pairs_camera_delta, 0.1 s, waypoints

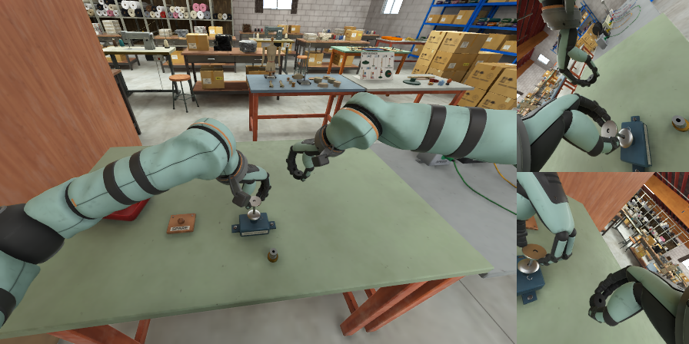R 101 4 488, -3 77 63, -53 -55 65, 19, tips 12 23 104, 20 54 105, 5 55 105. L -8 64 450, -3 77 64, -68 45 -58, 27, tips 13 -18 104, 20 -57 105, 6 -59 106. Base. Camera 445, 3 -77 -64

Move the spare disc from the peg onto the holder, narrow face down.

R: position x=+0 y=+0 z=+0 rotation rx=+0.2 ry=-0.2 rz=-0.4 grip=-14 thumb thumb_x=+0 thumb_y=+12 thumb_z=-3 index index_x=-1 index_y=-5 index_z=-1 middle middle_x=+0 middle_y=-6 middle_z=-2 | L: position x=-1 y=+19 z=+15 rotation rx=-0.1 ry=+0.4 rz=-0.1 grip=-14 thumb thumb_x=-1 thumb_y=-4 thumb_z=-1 index index_x=+0 index_y=+2 index_z=+0 middle middle_x=+0 middle_y=+2 middle_z=-1 | base forward=+0 left=+0 turn_left=+0.0
